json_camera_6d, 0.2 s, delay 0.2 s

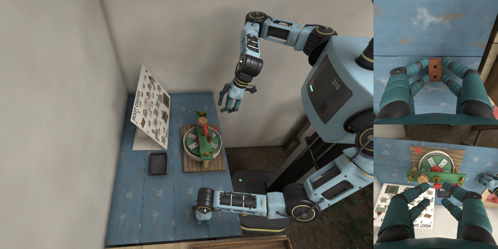R 170 -78 896, -28 62 74, 15 79 -60, 23, tips 18 -20 131, 19 20 131, -19 19 131, -19 -20 131. L 66 408 912, -2 61 79, 6 79 -61, 20, tips 18 17 130, 19 -19 131, -19 -19 131, -19 17 130. Base. Camera 959, 2 -61 -79
{"right": {"position": [0.170, -0.078, 0.896], "rotation": [0.948, 0.055, 0.313, 0.152, 0.786, -0.599], "gripper": 0.023, "thumb": [0.018, -0.020, 0.131], "index": [0.019, 0.020, 0.131], "middle": [-0.019, 0.019, 0.131], "ring": [-0.019, -0.020, 0.131]}, "left": {"position": [0.066, 0.408, 0.912], "rotation": [0.998, -0.038, 0.056, 0.065, 0.792, -0.607], "gripper": 0.020, "thumb": [0.018, 0.017, 0.130], "index": [0.019, -0.019, 0.131], "middle": [-0.019, -0.019, 0.131], "ring": [-0.019, 0.017, 0.130]}, "base": [0.000, 0.000, 0.000]}

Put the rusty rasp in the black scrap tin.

{"right": {"position": [0.171, -0.078, 0.895], "rotation": [0.948, 0.055, 0.313, 0.152, 0.787, -0.598], "gripper": 0.023, "thumb": [0.019, -0.021, 0.130], "index": [0.019, 0.020, 0.131], "middle": [-0.019, 0.019, 0.131], "ring": [-0.019, -0.020, 0.131]}, "left": {"position": [0.066, 0.396, 0.900], "rotation": [0.997, -0.049, 0.064, 0.078, 0.791, -0.607], "gripper": 0.005, "thumb": [0.018, -0.002, 0.121], "index": [0.019, 0.013, 0.114], "middle": [-0.019, 0.012, 0.115], "ring": [-0.019, -0.013, 0.115]}, "base": [0.000, 0.000, 0.000]}
